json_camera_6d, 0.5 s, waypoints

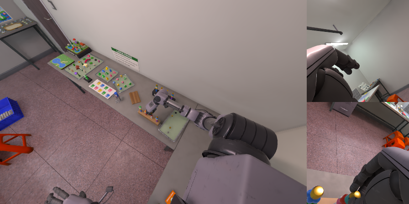R -15 97 889, 1 50 87, -88 42 -23, 8, tips 14 35 124, 21 57 125, 5 58 125, -11 40 59, -27 38 54. L -378 407 457, -77 13 63, 58 56 59, 96, tips 15 12 123, 26 -105 124, 5 -106 125, -16 -106 122, -40 -102 103. Base. Camera 983, 0 -50 -87
{"right": {"position": [-0.015, 0.097, 0.889], "rotation": [0.479, 0.760, -0.440, -0.878, 0.421, -0.228], "gripper": 0.008, "thumb": [0.014, 0.035, 0.124], "index": [0.021, 0.057, 0.125], "middle": [0.005, 0.058, 0.125], "ring": [-0.011, 0.040, 0.059], "little": [-0.027, 0.038, 0.054]}, "left": {"position": [-0.378, 0.407, 0.457], "rotation": [0.269, -0.820, 0.506, 0.581, 0.557, 0.593], "gripper": 0.096, "thumb": [0.015, 0.012, 0.123], "index": [0.026, -0.105, 0.124], "middle": [0.005, -0.106, 0.125], "ring": [-0.016, -0.106, 0.122], "little": [-0.040, -0.102, 0.103]}, "base": [0.000, 0.000, 0.000]}

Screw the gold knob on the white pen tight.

{"right": {"position": [-0.017, 0.098, 0.889], "rotation": [-0.562, 0.718, -0.412, -0.827, -0.486, 0.281], "gripper": 0.000, "thumb": [0.016, 0.049, 0.119], "index": [0.020, 0.049, 0.123], "middle": [0.005, 0.052, 0.122], "ring": [-0.011, 0.041, 0.057], "little": [-0.027, 0.039, 0.052]}, "left": {"position": [-0.378, 0.407, 0.457], "rotation": [0.268, -0.819, 0.507, 0.580, 0.557, 0.594], "gripper": 0.096, "thumb": [0.015, 0.012, 0.123], "index": [0.026, -0.105, 0.124], "middle": [0.005, -0.106, 0.125], "ring": [-0.016, -0.106, 0.122], "little": [-0.040, -0.102, 0.103]}, "base": [0.000, 0.000, 0.000]}
